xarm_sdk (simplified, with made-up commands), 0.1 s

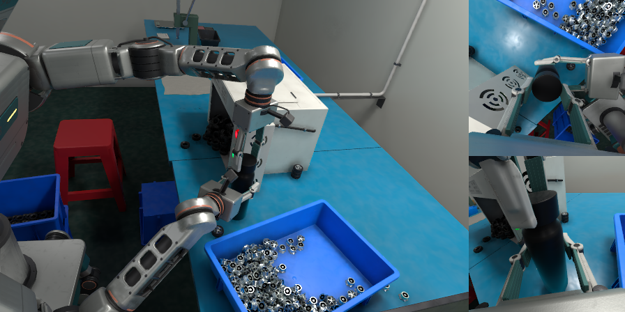R 726 74 874, 59 75 -29, 79 -62 1, 61. L 720 67 965, 0 0 -100, -82 -57 0, 58. Camera 514 -601 1491, 20 78 -60, 98 -15 13
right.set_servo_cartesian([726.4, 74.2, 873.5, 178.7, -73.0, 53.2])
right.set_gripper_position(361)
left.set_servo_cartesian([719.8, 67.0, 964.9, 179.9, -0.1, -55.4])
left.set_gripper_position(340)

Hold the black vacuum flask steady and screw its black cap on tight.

right.set_servo_cartesian([726.5, 73.9, 873.5, 179.1, -72.9, 52.7])
right.set_gripper_position(303)
left.set_servo_cartesian([719.8, 67.0, 959.5, 179.8, -0.1, -55.5])
left.set_gripper_position(283)
